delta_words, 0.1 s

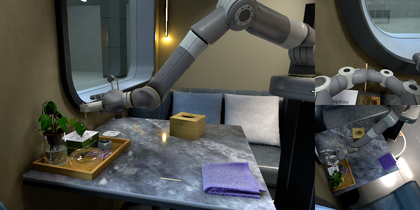R -287 205 877, -96 21 19, 21 7 98, 0, tips 0 -11 157, 30 94 176, 0 6 160, -30 94 177. Camera 354, 0 21 98, 100 -1 0

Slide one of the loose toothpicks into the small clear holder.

R right 1 down 1 near 2 tipaway 1t500505497i500500500m500491495r500500500
